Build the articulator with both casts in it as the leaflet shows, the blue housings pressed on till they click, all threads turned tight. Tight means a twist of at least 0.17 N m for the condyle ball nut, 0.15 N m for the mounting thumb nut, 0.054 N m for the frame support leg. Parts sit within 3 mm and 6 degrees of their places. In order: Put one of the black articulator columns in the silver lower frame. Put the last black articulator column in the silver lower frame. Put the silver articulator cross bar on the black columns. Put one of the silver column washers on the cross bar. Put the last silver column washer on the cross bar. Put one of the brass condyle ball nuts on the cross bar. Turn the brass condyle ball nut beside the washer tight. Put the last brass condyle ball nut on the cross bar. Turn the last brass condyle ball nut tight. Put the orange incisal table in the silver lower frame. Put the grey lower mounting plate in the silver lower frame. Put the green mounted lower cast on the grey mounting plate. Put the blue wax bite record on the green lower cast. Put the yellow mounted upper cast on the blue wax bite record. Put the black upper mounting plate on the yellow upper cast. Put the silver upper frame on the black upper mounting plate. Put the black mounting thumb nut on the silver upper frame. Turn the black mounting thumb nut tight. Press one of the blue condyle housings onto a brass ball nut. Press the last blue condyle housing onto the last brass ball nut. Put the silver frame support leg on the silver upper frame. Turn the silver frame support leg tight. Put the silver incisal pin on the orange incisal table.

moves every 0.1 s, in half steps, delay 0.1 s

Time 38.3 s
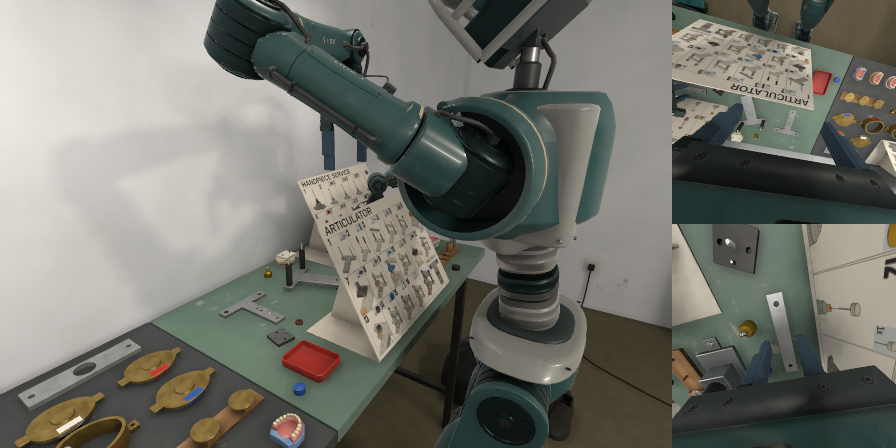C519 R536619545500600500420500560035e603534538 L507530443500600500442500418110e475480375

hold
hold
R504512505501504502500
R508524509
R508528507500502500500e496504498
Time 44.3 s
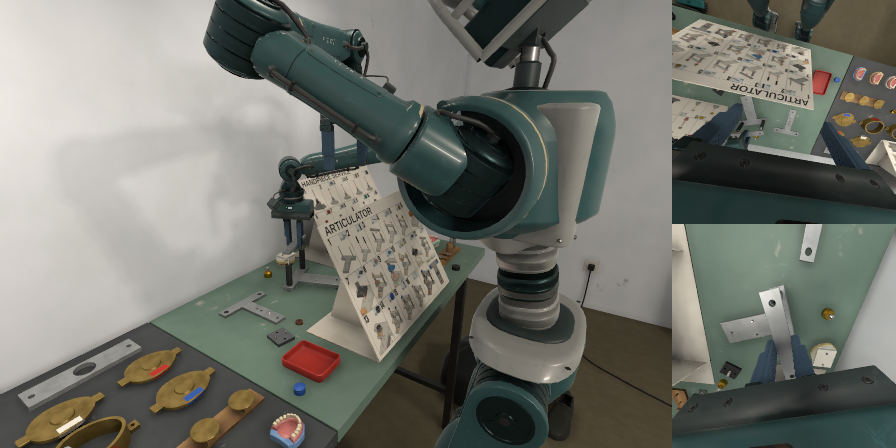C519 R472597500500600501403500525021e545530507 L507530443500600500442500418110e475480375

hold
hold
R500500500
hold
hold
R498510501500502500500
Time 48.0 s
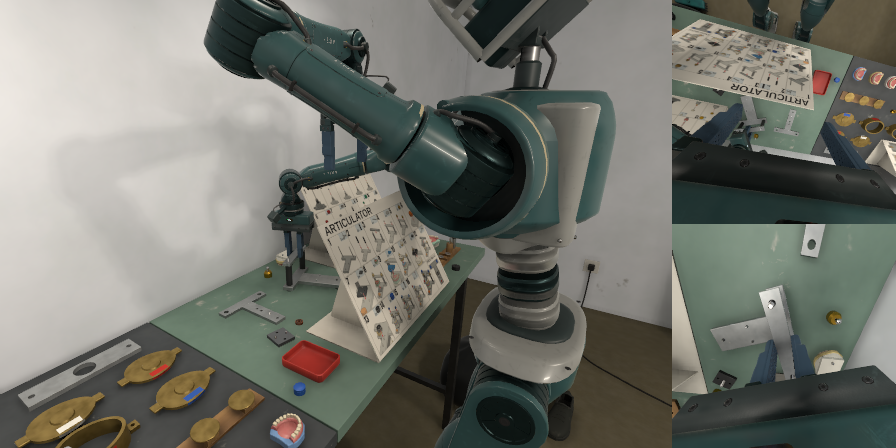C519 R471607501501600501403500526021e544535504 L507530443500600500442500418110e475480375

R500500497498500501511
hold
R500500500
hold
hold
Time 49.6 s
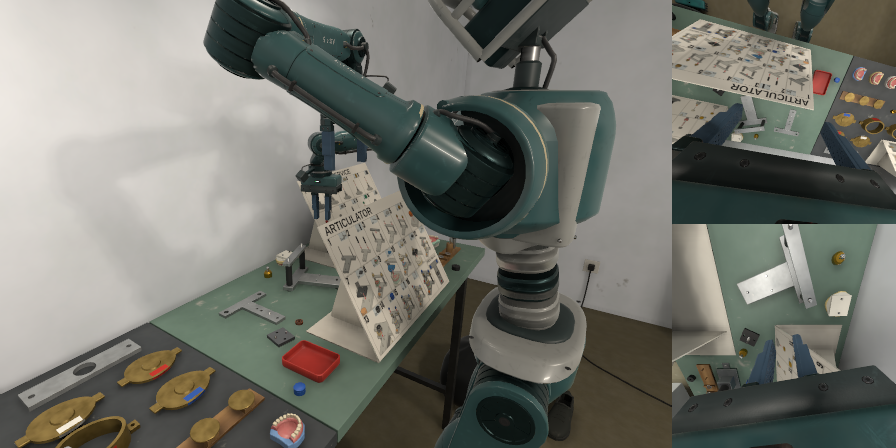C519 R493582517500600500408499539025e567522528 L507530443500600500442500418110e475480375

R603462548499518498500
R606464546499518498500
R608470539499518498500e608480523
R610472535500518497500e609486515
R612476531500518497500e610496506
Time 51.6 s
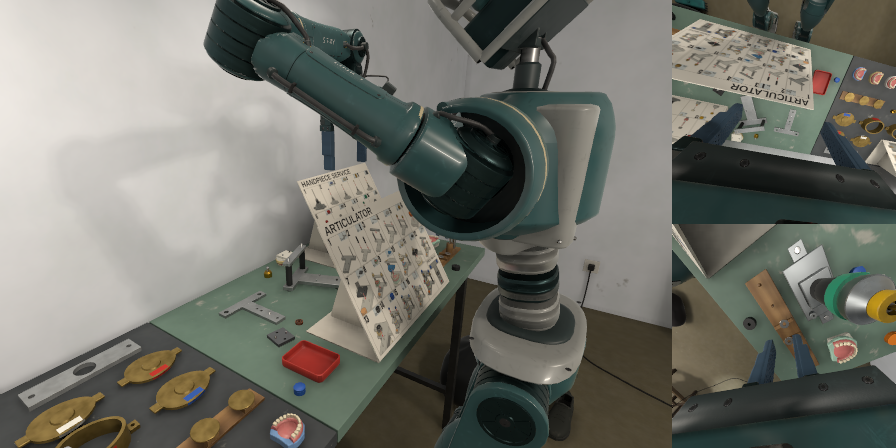C519 R588610532501600500440500580025e653522524 L507530443500600500442500418110e475480375

R500526500
R500510500
R498504501
hold
R500500500
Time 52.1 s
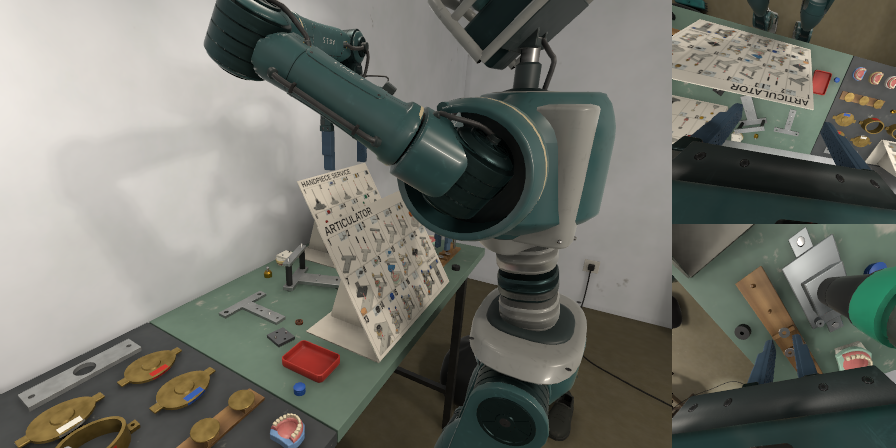C519 R587615532500600500440500580025e651523525 L507530443500600500442500418110e475480375

hold
hold
R500524500498500501500
R501548502
R501540502
R500520500
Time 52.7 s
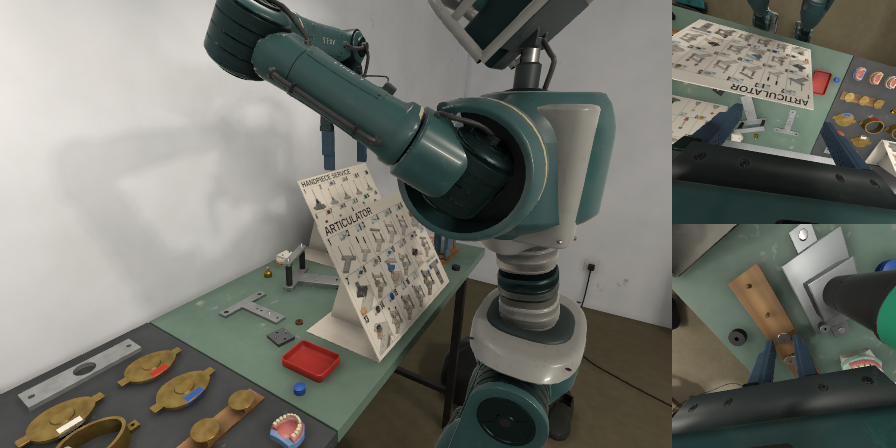C519 R588622532500600500440500580025e648524527 L507531443500600500442500418110e475480375

hold
R500506500
hold
R502506499499500498475
hold
hold
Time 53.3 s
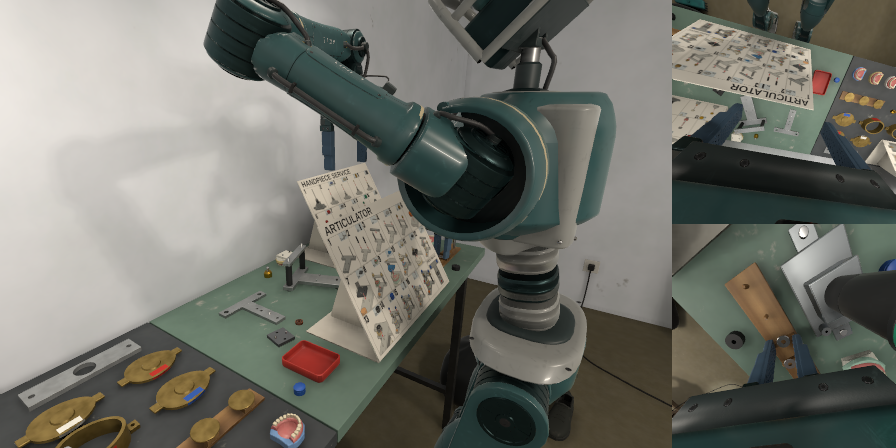C519 R588622532500600500440500580025e648524527 L507530443500600500442500418110e475480375

hold
hold
hold
R502490499
R502472499
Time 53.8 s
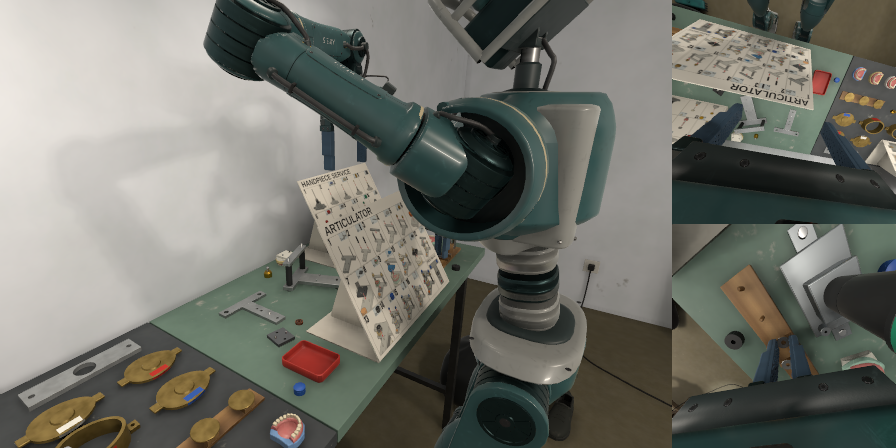C519 R588622532500600500440500580016e649524527 L507531443500600500442500418110e475480375

R500450500
R500436497
R500418500
R500402500
R500392500
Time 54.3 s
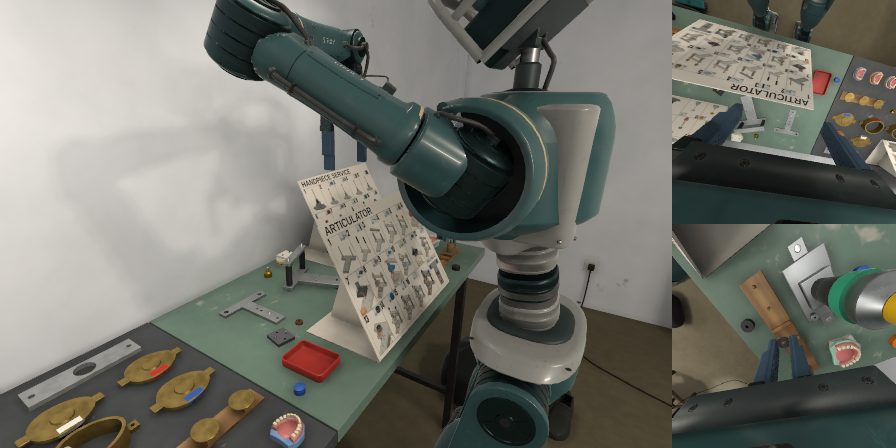C519 R588605532500600500440500580016e655521523 L507530443500600500442500418110e475480375

R500388500
R497386500
R490388500500496500500e500506503
R461404503500486500500e465508530
R428424506499474498500
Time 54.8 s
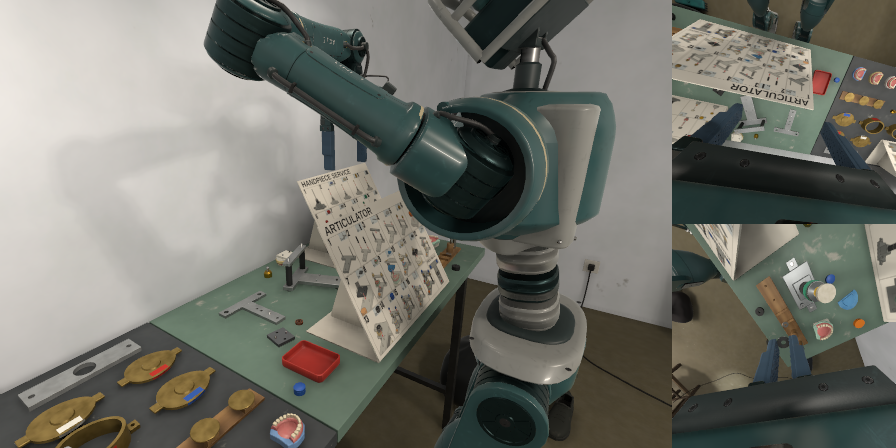C519 R586574532499600500438499578016e660520518 L507530443500600500442500418110e475480375

R403446504499466498500
R388466498500460500500
R386484492500458500500
R386494486500458500500
R385502482501458502500
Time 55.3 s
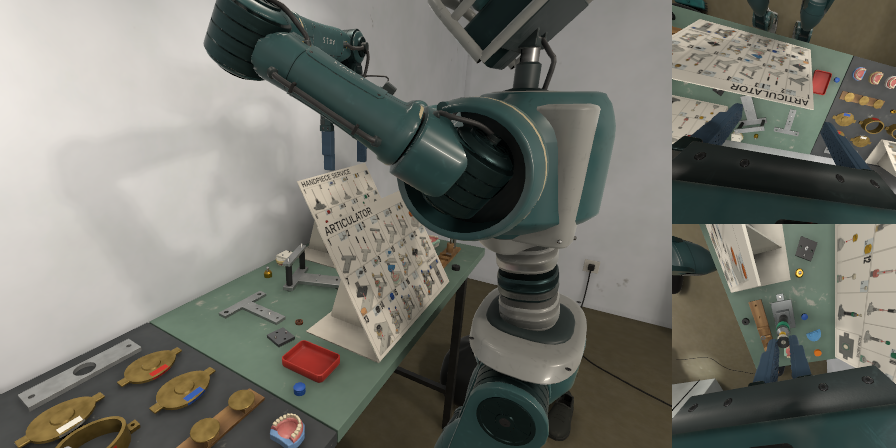C519 R557563532501600499414501552016e634520534 L507530443500600500442500418110e475480375

R387508478501456502500e389492518
R389514474500456503500
R390516468500456503500
R393522463500458500500
R393526460500456500500
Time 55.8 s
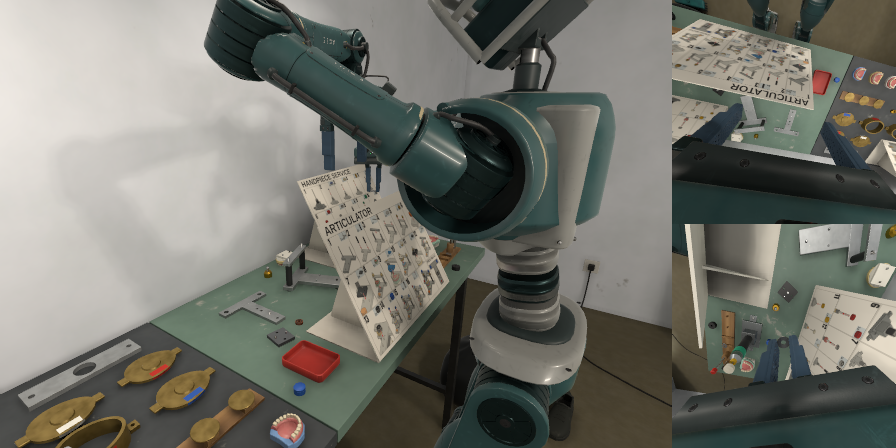C519 R526566525500600499401500512016e602519539 L507530443500600500442500418110e475480375

R398528456500456503500
R400530452500458503500
R402534448501458502500
R406536444501458502500
R410538442500460503500
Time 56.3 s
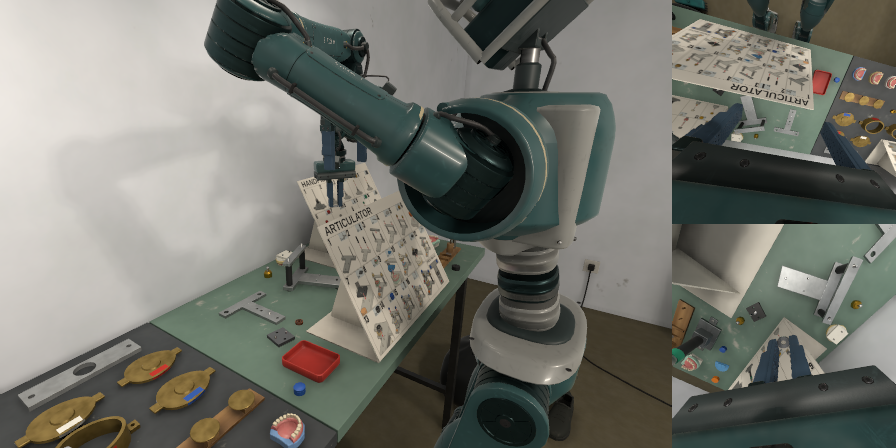C519 R498574512501600500404501471016e573522531 L507530443500600500442500418110e475480375

R413542439498460501500
R417546438500460500500
R420550436501462502500
R430556435501466502500
R441558442501470502500
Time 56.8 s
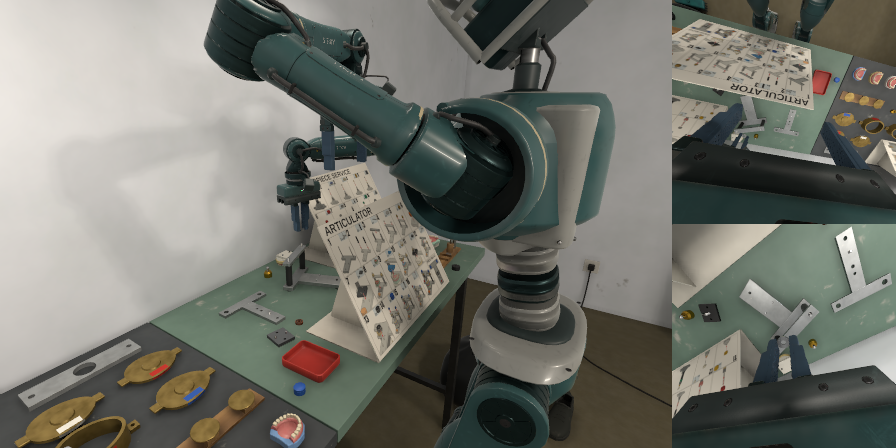C519 R475587495501600500422500438016e549527513 L507530443500600500442500418110e475480375

R462552462501482502500
R482542484500492503500
R495526497
R498512501
hold
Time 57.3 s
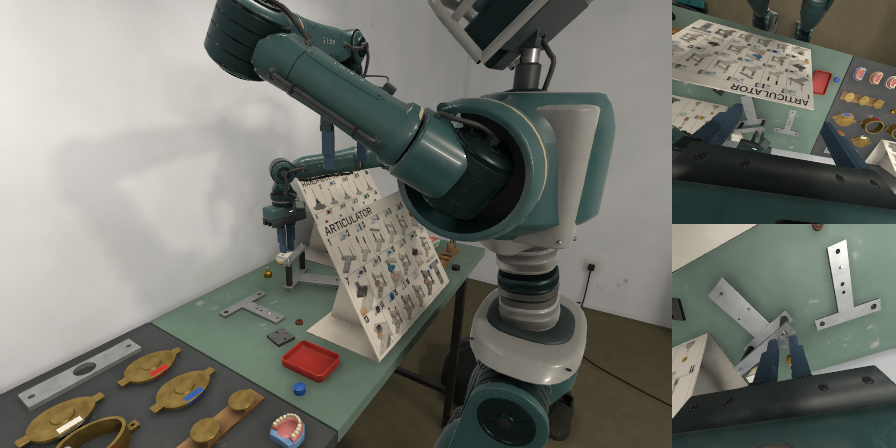C519 R467597487500600500430500429016e541533500 L507530443500600500442500418110e475480375

R500502500
hold
hold
R500510500
R500518503
R500518503
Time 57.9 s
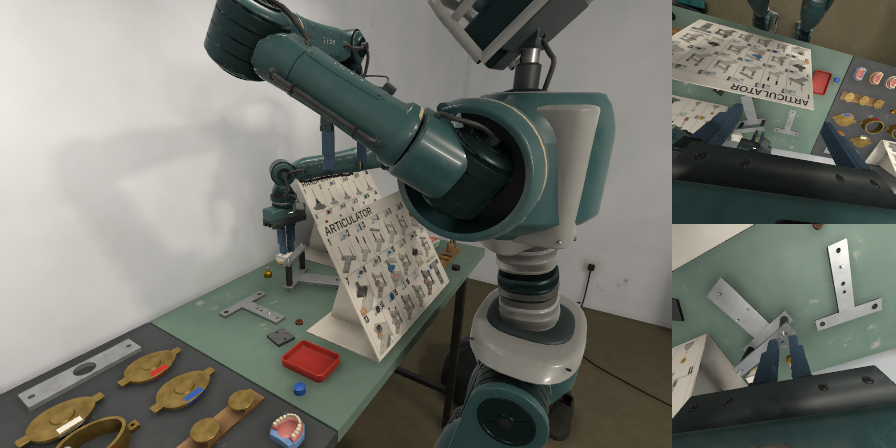C519 R467599487500600500430500429016e540534500 L507530443500600500442500418110e475481375

R498516501
R499518498
R500518500
R500512500
R500504500
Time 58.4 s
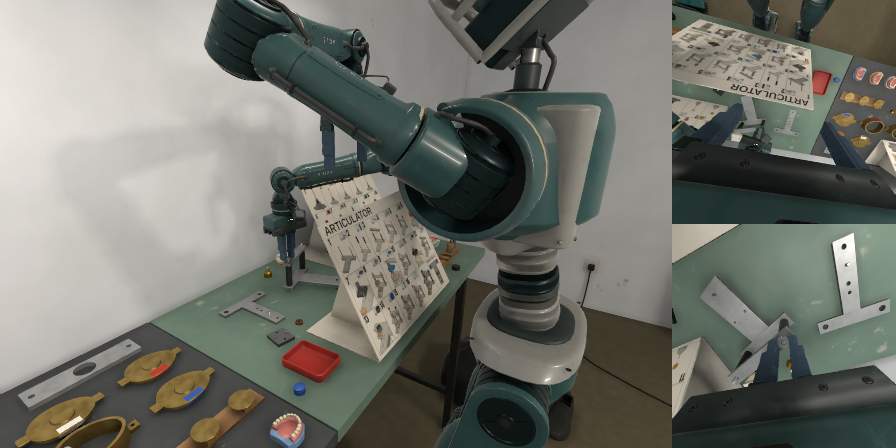C519 R467604488500600500430500429016e540536499 L507530443500600500442500418110e475480375

hold
hold
R500504500
R500508500
R500508500
hold
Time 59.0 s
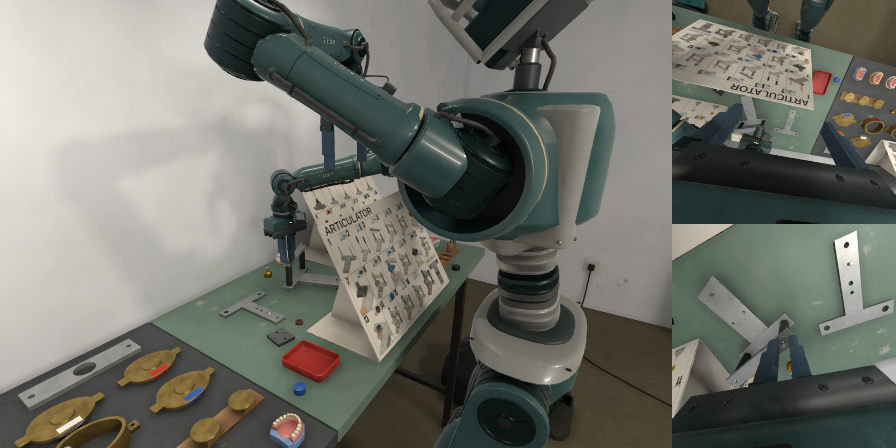C519 R467605488500600500430500429016e540537499 L507530443500600500442500418110e475480375

hold
R500502500
R500502500500500500512
hold
hold
R499502498
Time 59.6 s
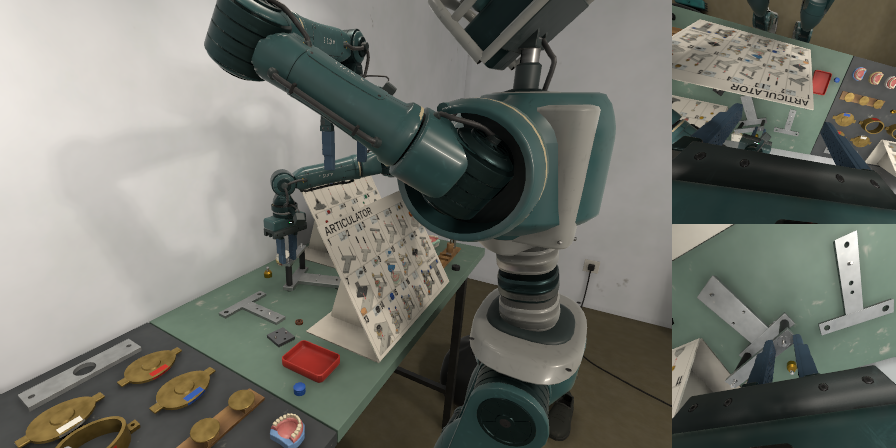C519 R467605488500600500430500429028e540537499 L507530443500600500442500418110e475481375

hold
hold
hold
R501480502500502500500
R505456506500508500497
R524440530500534500500
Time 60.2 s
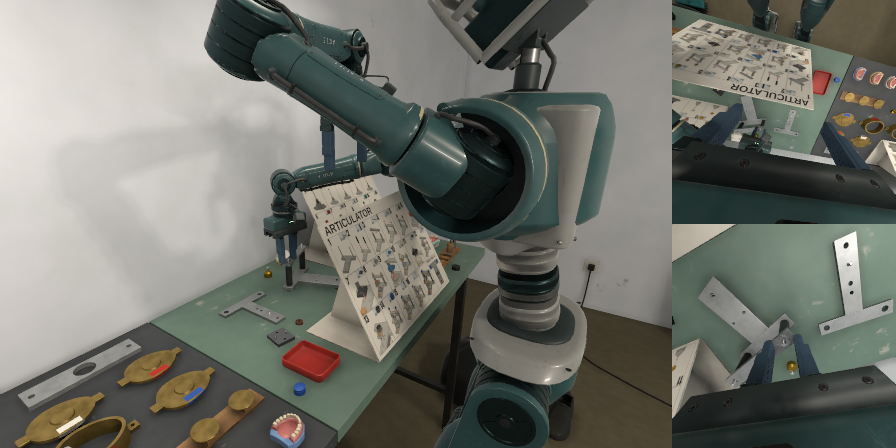C519 R467603488500600500429500429028e540536499 L507531443500600500442500418110e475481375

R548436554502566499500
R566438570502588499500
R576444572500600500500
R583450572500606500500
R589454569500610500500
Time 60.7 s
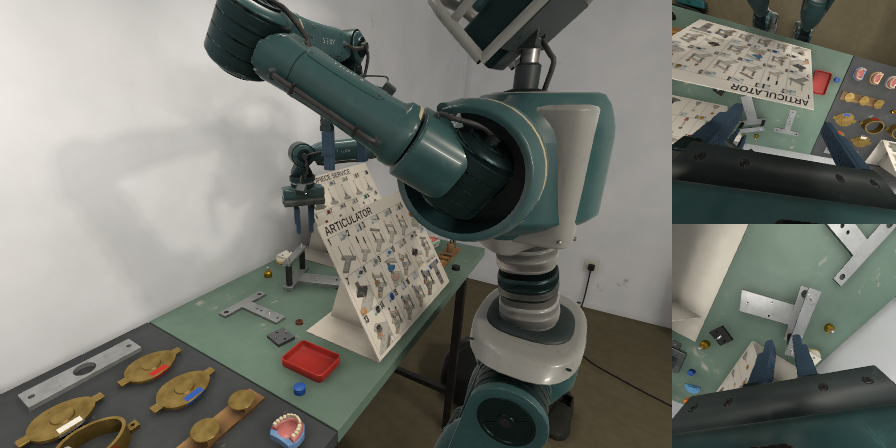C519 R483585503500600500400500495025e559527522 L507530443500600500442500418110e475481375

R591460565500612500500
R591462563500610500500
R595466557502610499500
R597470553502612499500
R597472550500612500500e595484529
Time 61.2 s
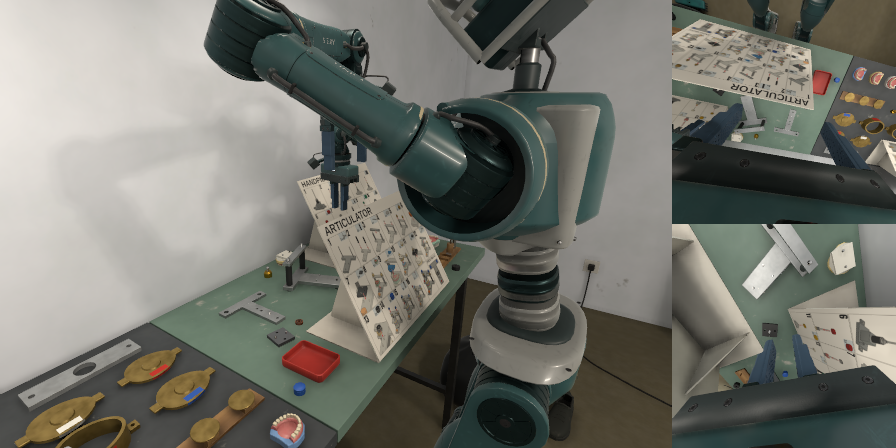C519 R506576519499600500438499578025e580524534 L507530443500600500442500418110e475481375

R597474548500610500500
R599478544500612500500
R601482539502610499500
R603484535500610497500
R605488531500610500500
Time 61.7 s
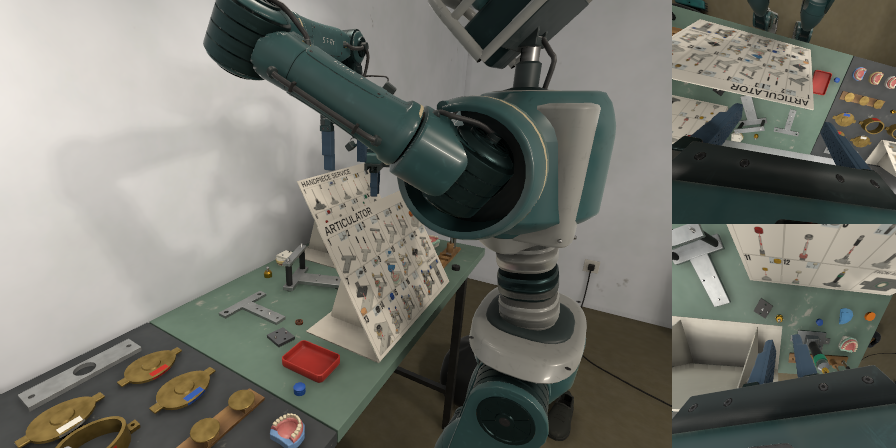C519 R534569531500600501538500592025e608521539 L507531443500600500442500418110e475480375

R605492529500612500500
R607496524500610500500
R609502520502610499500
R609510515502610499500
R611524511500610500500
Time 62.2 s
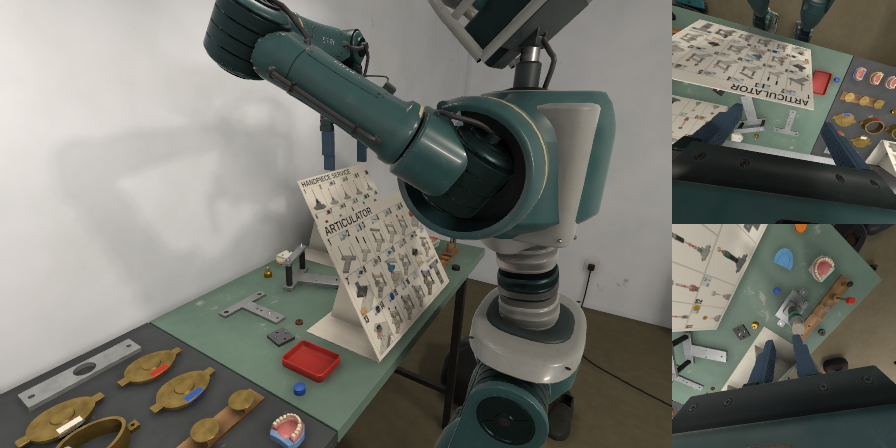C519 R564567538500600501599500512025e638521533 L507530443500600500442500418110e475480375

R607540506500604500500e598498440
R591566501499586498500e577500443
R567588497499564498500e553500457
R537604498500536500500e521498481
R511614501500512500500
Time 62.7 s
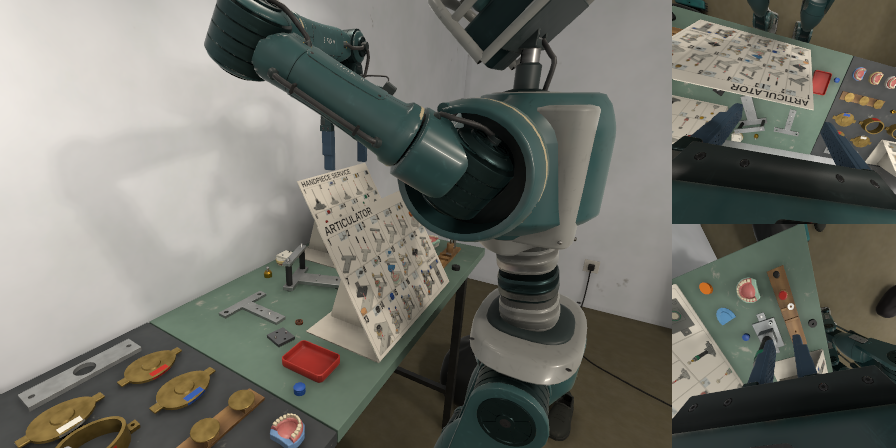C519 R591585538500600500570500429025e661520517 L507530443500600500442500418110e475480375

R501616502
R500610500
R500582500
R500552500
R499528498
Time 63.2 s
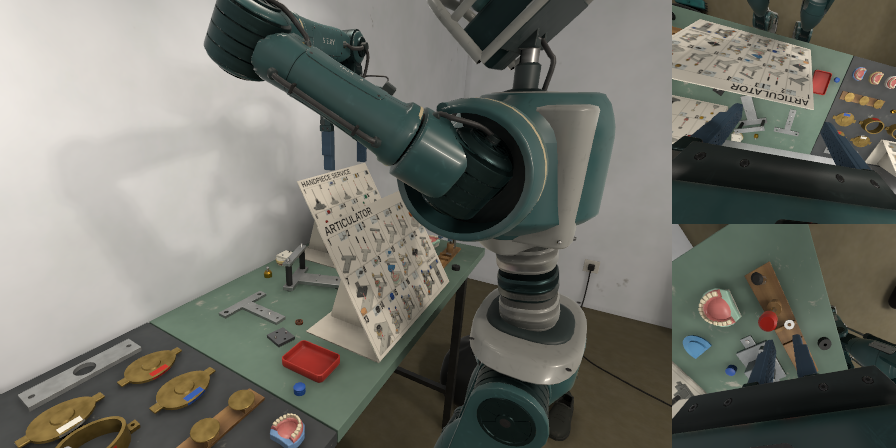C519 R592611539500600500568500427025e655521522 L507530443500600500442500418110e475480375

R498512501
R500504500
hold
hold
hold
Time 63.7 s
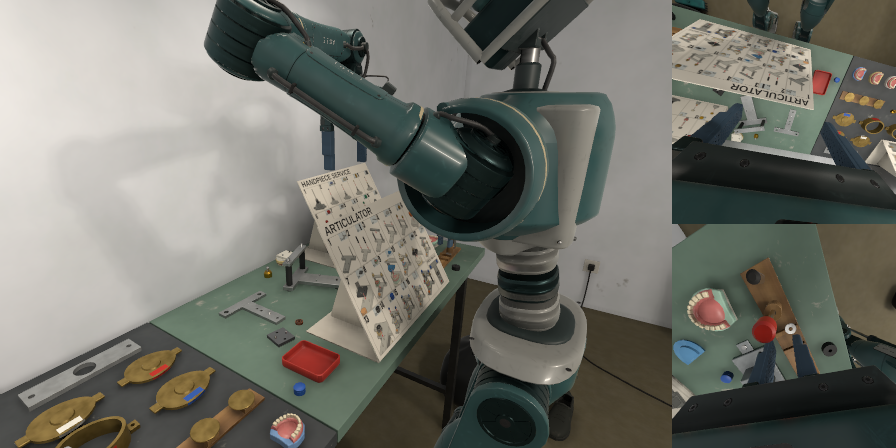C519 R592615538500600500569500427025e654522523 L507530443500600500442500418110e475480375

R511512494
R520524489500502500500
R515528493
R506528498
R500524500
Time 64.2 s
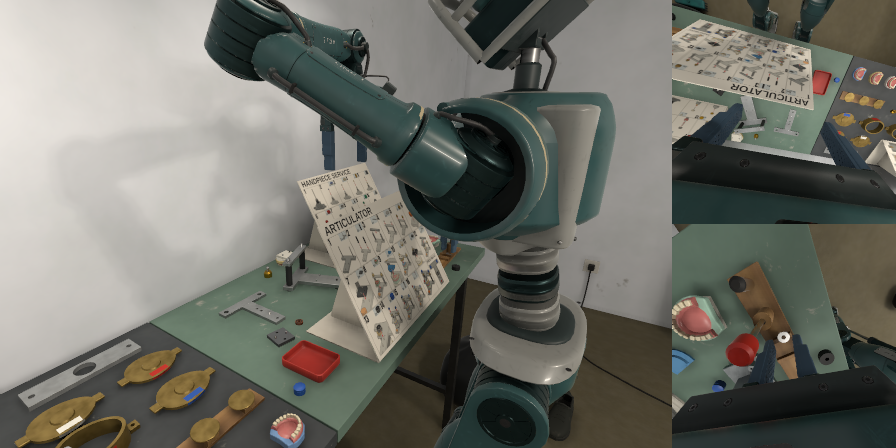C519 R595620537500600500568500427025e654522523 L507530443500600500442500418110e475480375

R498516501
R500508500
hold
hold
R502504499500500500475
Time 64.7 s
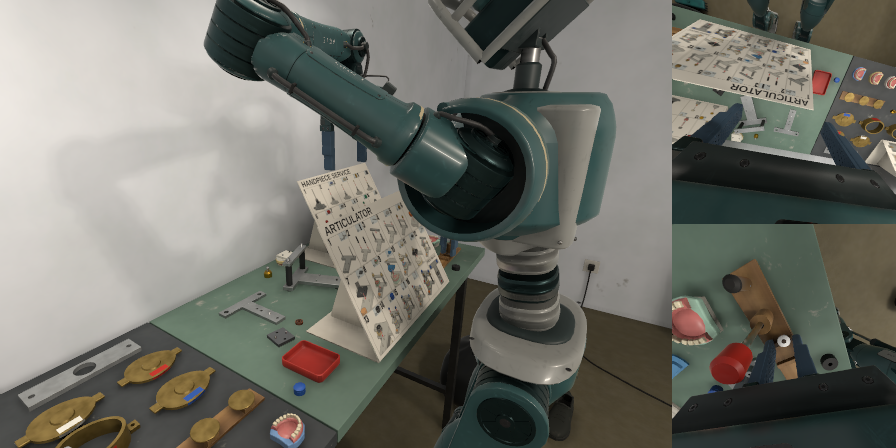C519 R594622537500600500568500427024e652522524 L507530443500600500442500418110e475480375

hold
hold
hold
hold
hold
R502484499
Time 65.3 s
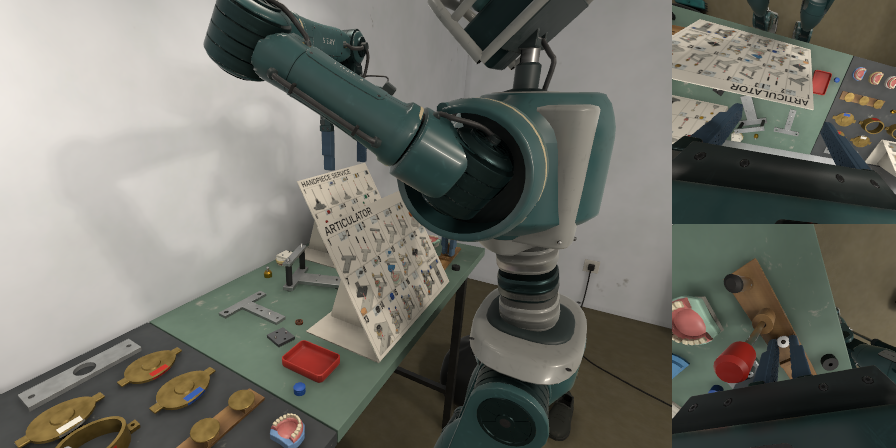C519 R594622537500600501568501427016e653522524 L507530443500600500442500418110e475480375

R502464499
R500444500
R500430500
R500410500e536496471
R499394498
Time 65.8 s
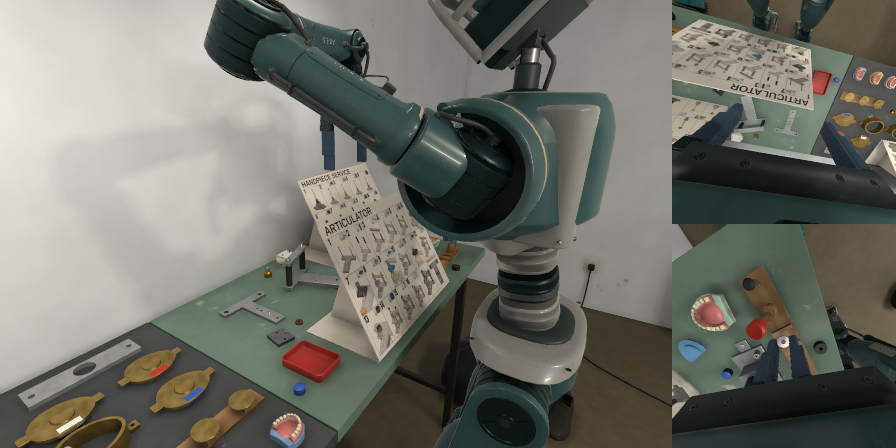C519 R594605537500600501568501427016e660520518 L507530443500600500442500418110e475480375

R490384498
R478388495
R451400490499502498500
R425416486499504498500
R405436481500506500500
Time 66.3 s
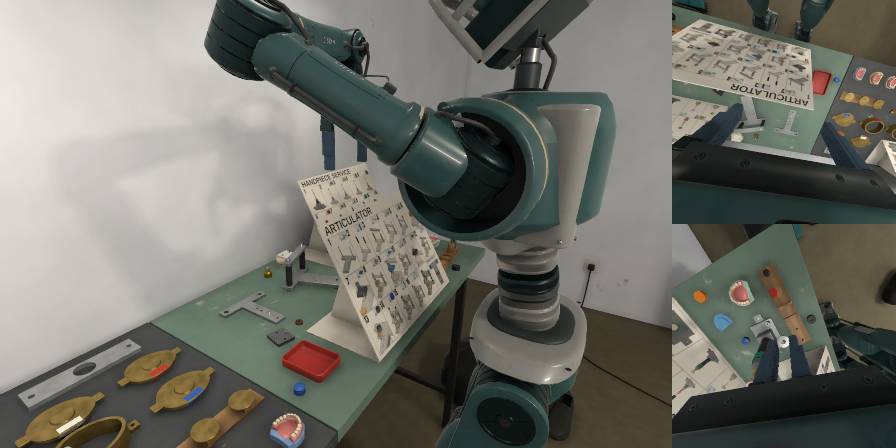C519 R587579535500600500567500426016e661520517 L507530443500600500442500418110e475480375

R393450478500506500500
R389464476500506500500
R383476476500506500500
R383486476500506500500e377496542 Le500500500
R383492476501506502500e379490528
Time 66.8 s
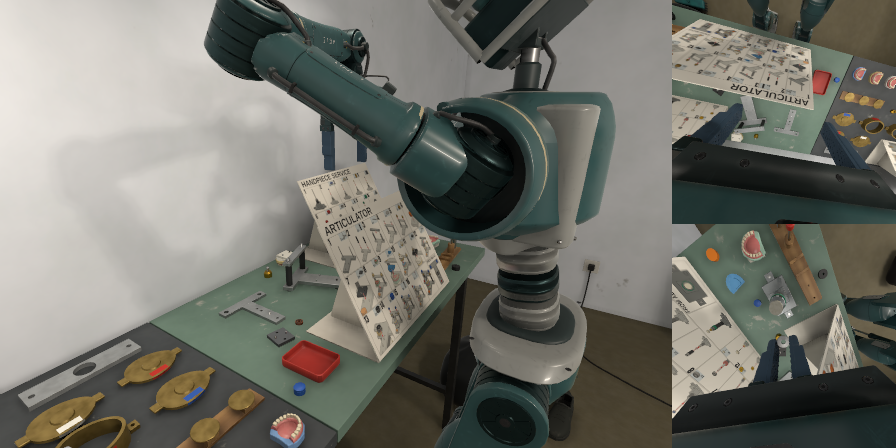C519 R556568529501600500563499422016e633521534 L507530443500600500442500418110e475480375

R382496474501506502500
R383504473501506502500
R383510476501506502500
R384516477501504502500
R386520476500504503500
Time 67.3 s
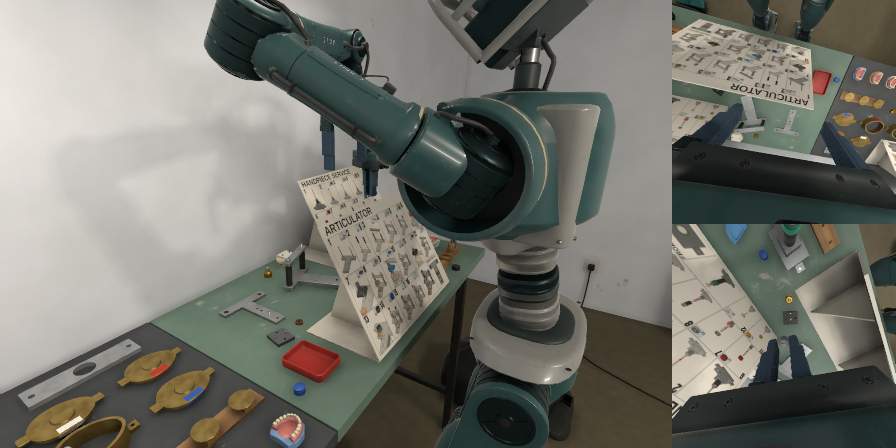C519 R524568523501600500558499419016e599520539 L507530443500600500442500418110e475480375

R386526476500506503500
R388534475501506502500
R389540476501506502500
R394550480501506502500
R400560481500504503500
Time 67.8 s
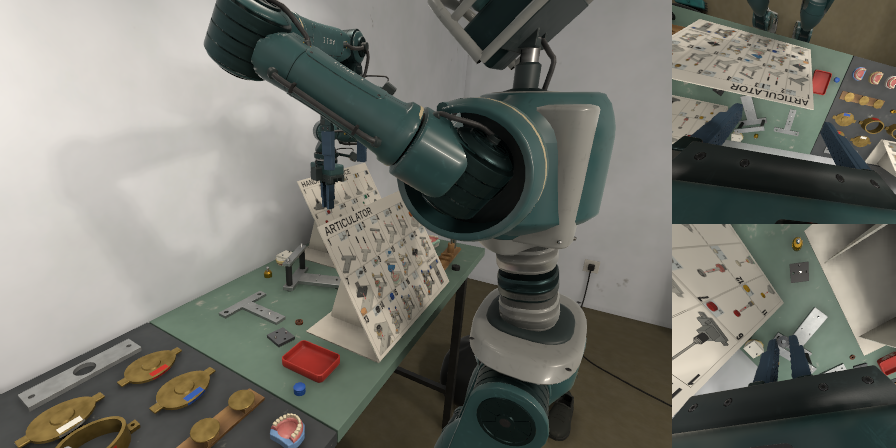C519 R492577517501600500553499416016e568523529 L507530443500600500442500418110e475480375

R414572482500504503500
R430582487501504502500
R461570496
R486552501
R498530504
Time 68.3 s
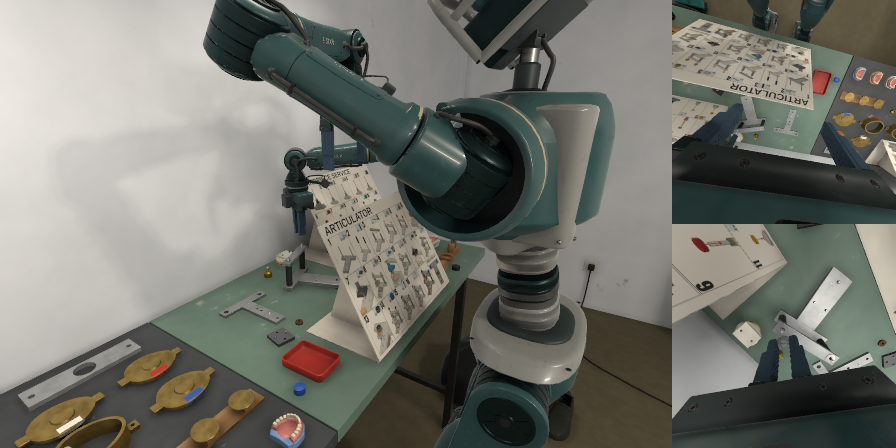C519 R474595513501600500551500414016e548532512 L507531443500600500442500418110e475480375

R498514501
R500506500
hold
hold
hold
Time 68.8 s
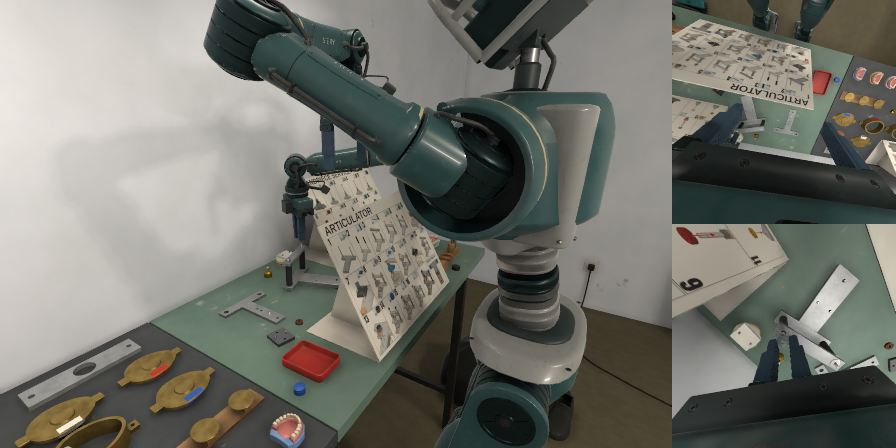C519 R474598513500600500551500414016e548534511 L507530443500600500442500418110e475480375

hold
R500508503
R499516506
R501518504
R501516502
R500518500
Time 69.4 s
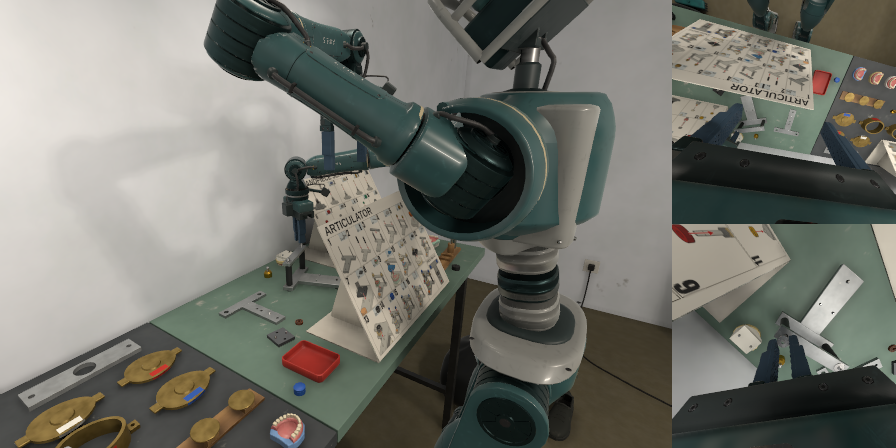C519 R474601514500600500551500414016e548535510 L507530443500600500442500418110e475480375

R500518500
R500514500
hold
hold
R500502500
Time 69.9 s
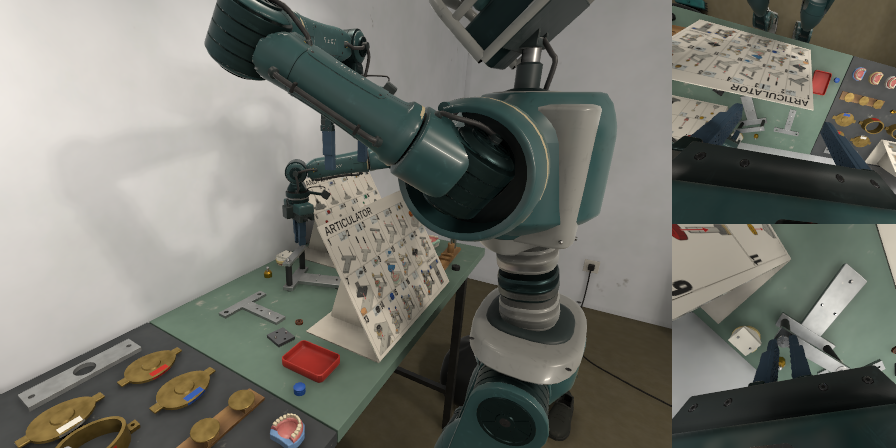C519 R474602514500600501551500414016e548536510 L507530443500600500442500418110e475480375

R500488500
R500474500
R500468500
hold
R500498500
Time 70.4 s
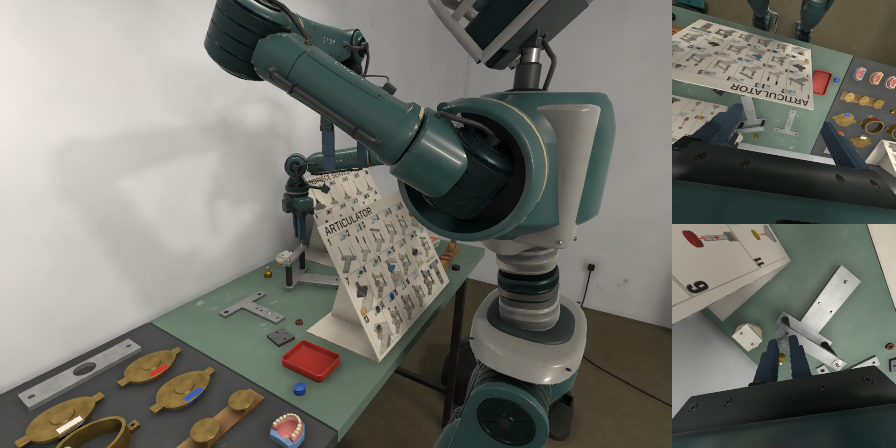C519 R474597514500600500551500414016e548533511 L507530443500600500442500418110e475480375

hold
hold
hold
R500502500
hold
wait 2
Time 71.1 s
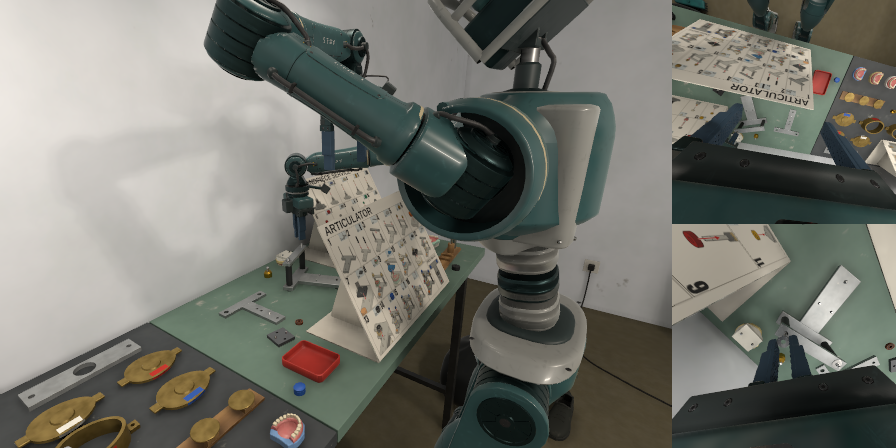C519 R474598514500600500551500414016e548534511 L507530443500600500442500418110e475480375

R500508497
R500516497
R500518500
R500516500
R500512500
R500508500
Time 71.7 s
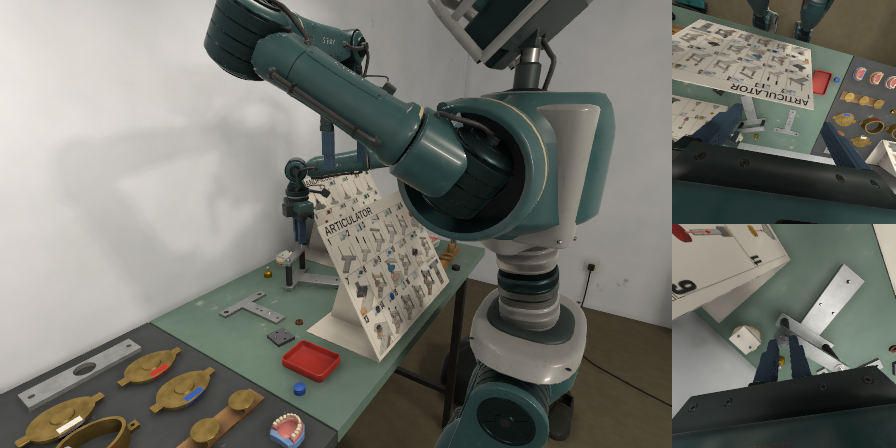C519 R474602514500600500551500414016e548535510 L507530443500600500442500418110e475480375

hold
R498502501
R497502500
hold
R499502498
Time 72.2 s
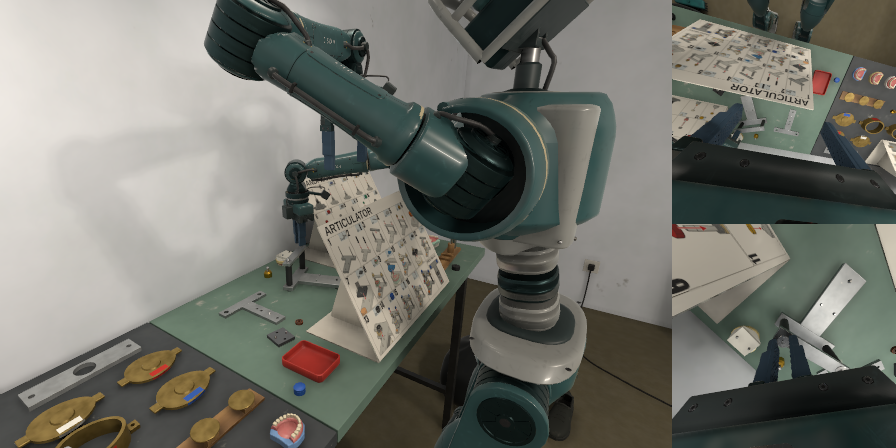C519 R474603514500600500551500414016e547536509 L507530443500600500442500418110e475480375

R500502497
R502502499
R503502500
R503500503
hold
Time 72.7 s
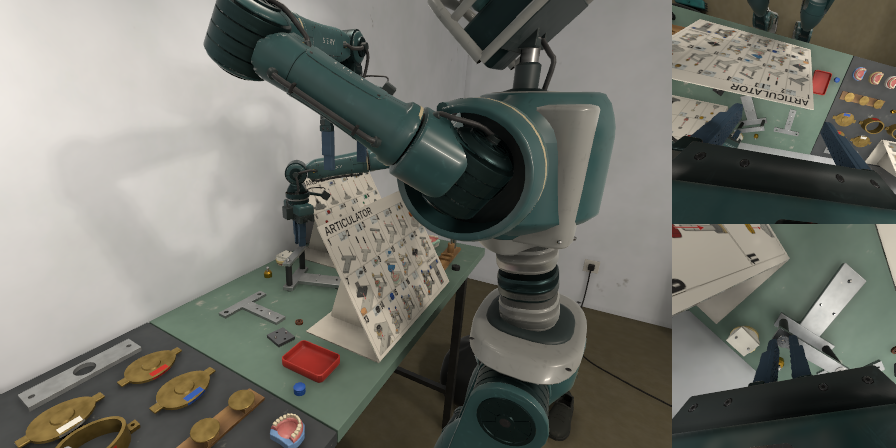C519 R474603513500600500551500414016e548536510 L507530443500600500442500418110e475480375

R500498503
R498500504
R497500503
hold
R498504501
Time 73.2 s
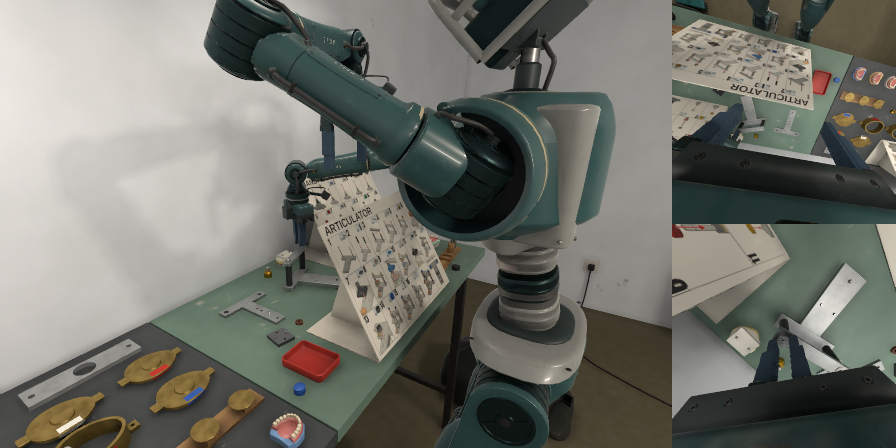C519 R474603514500600500551500414016e548536510 L507530443500600500442500418110e475480375

R500508500
R500508500
hold
hold
R500504500
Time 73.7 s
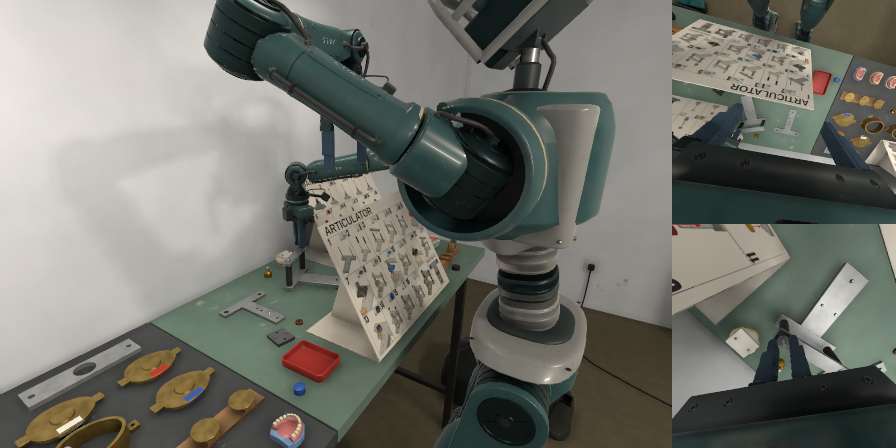C519 R474604514500600500551500414016e548536509 L507530443500600500442500418110e475480375

R500510500
hold
hold
hold
R500502500
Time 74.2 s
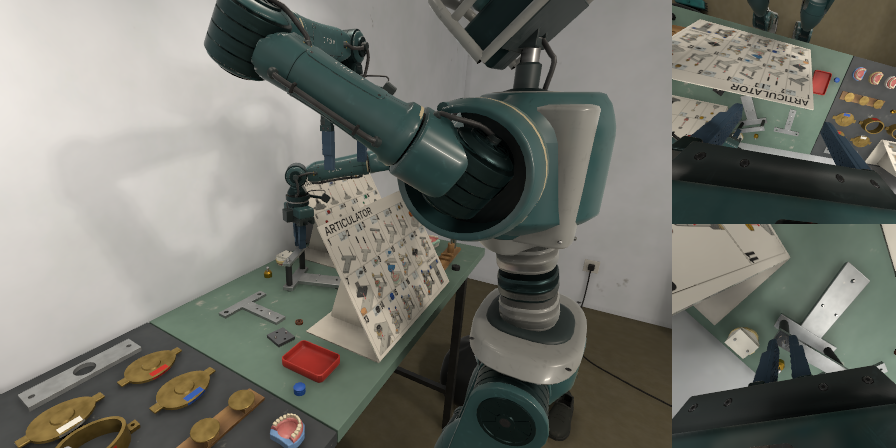C519 R474605514500600500551500414016e548537509 L507530443500600500442500418110e475480375

R500500500500500500512
hold
R500500500
hold
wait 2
R502480499
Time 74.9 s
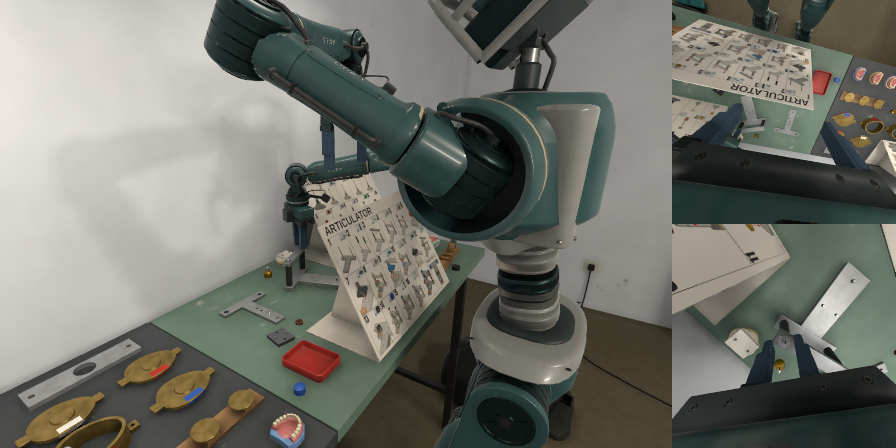C519 R474605514500600500551500414028e548537509 L507530443500600500442500418110e475480375

R503462495500496503472
R515466477500484510500
R530480458500472516500
R542494443498462522500
R554508426494452528500
